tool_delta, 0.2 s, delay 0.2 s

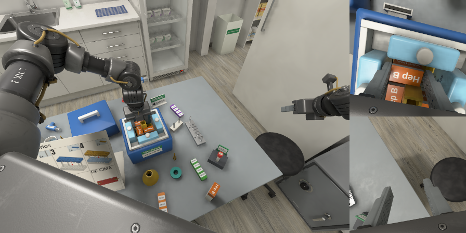R 458 465 399, -2 81 58, 100 0 3, 50. L -173 627 454, -7 100 7, 92 3 38, 52. Base. Head 19 52. Camera 768, 0 79 61, 100 0 0

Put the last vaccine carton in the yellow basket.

L503499448500500501500 B500500500
